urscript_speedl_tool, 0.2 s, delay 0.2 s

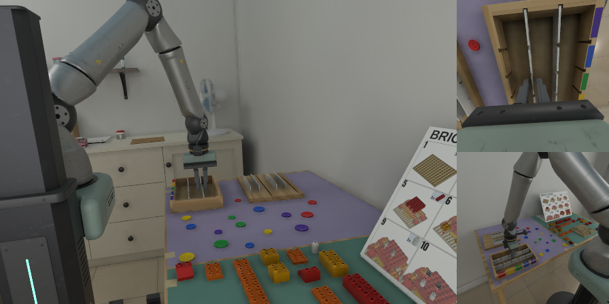R -112 334 1028, 0 100 0, -99 0 -14, 15. Base. Camera 369, -1 21 98, 100 6 0

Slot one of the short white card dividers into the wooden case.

speedl(in_tool([-0.003, -0.036, -0.082, 0.00, 0.00, 0.00]), a=5)
rq_move(221)
set_base([0.000, 0.000, 0.00])
